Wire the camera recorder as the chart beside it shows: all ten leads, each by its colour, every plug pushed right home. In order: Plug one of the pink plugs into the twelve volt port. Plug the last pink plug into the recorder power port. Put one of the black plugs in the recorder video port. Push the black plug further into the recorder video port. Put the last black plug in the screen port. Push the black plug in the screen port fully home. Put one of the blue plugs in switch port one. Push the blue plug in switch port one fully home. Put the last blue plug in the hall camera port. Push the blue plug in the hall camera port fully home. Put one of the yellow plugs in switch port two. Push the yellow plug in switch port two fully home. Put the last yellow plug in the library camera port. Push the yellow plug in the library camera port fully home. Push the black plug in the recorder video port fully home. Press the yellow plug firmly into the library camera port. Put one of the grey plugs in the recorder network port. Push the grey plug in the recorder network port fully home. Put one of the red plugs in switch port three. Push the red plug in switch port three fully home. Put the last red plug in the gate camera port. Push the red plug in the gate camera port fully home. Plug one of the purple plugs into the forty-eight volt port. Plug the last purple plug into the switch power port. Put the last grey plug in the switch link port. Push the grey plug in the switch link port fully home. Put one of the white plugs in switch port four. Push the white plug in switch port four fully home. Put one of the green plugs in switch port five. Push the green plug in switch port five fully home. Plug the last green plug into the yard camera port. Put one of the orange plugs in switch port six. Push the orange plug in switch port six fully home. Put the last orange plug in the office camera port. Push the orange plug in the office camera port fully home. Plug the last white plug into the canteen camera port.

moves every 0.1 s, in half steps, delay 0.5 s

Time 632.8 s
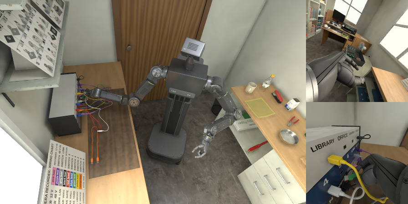C550 R374790502436576487476496597001t507529604i517547606m505538553r491536547l482535543e482771485 L590771372414537465459489590013t513479604i513443605m505464563r492466555l482467550e677763454

Ri502489496
Rt504511497r500500501
Rm500500501l500500501
hold
hold
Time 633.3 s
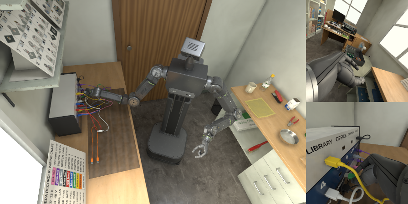C550 R373789504436576487476496597004t510527605i513548606m505538553r491536547l482535543e482771485 L590771372414537465459489590013t513479604i513443605m505464563r492466555l482467550e677763454

R501498499497506497500
R500496497493512493500
R498494493487522488500
R497492492481528485500
R497492492482524487500
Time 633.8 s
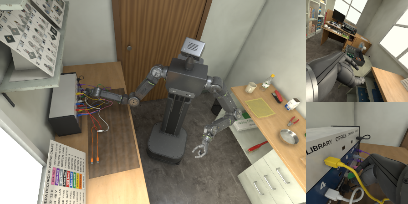C550 R373789504436576487476496597004t510527605i514548606m505538553r491536548l482535543e482771485 L590771372414537465459489590013t513479604i513443605m505464563r492466555l482467550e677763454

R497494494487518491500
hold
R500498500
hold
hold
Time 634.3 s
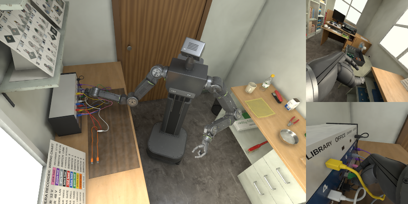C550 R373789503438578488485503599004t510527605i514548606m505538554r491536548l482535543e479768482 L590771372414537465459489590013t513479604i513443605m505464563r492466555l482467550e677763454

hold
hold
hold
R501498501501498499500
R501498501501496499500
